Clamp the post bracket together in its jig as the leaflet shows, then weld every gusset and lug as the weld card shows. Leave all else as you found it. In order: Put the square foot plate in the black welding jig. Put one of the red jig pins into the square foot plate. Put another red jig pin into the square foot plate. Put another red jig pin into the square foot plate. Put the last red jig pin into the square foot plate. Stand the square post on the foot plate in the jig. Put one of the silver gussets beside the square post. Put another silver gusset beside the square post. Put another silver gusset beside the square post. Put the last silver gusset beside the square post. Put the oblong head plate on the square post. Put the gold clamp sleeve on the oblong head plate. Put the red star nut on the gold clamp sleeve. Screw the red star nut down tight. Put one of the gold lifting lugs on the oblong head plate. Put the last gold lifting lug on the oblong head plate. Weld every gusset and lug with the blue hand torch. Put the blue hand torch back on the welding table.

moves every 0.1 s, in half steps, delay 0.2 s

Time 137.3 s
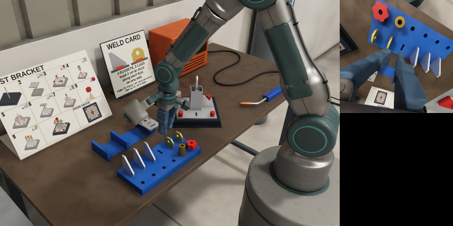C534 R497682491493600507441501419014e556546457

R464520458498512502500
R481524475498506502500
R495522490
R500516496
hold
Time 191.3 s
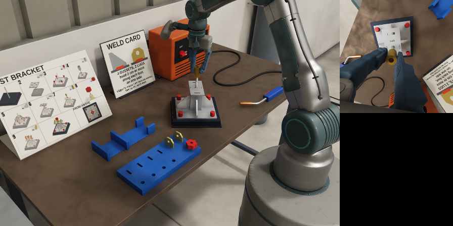C534 R529657562500600500408500539023e570552485

R500544498
R500542498
R502532496
R502520496
R500508498
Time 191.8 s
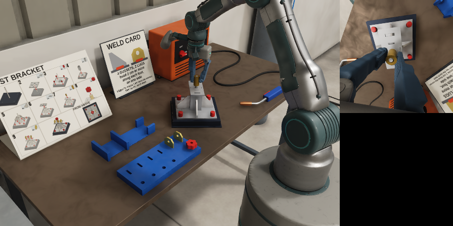C534 R529668562500600500408500539023e569555489

R500500498
hold
hold
R500498498500500500510
hold
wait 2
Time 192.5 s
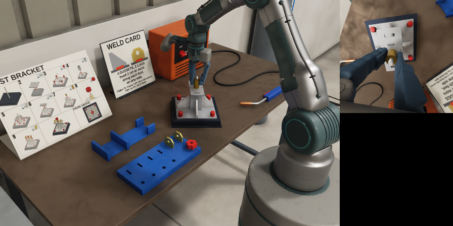C534 R529670561500600500408500539023e568556490

R502498498
hold
R500498498
R498498500
R496496500
R498496500
hold
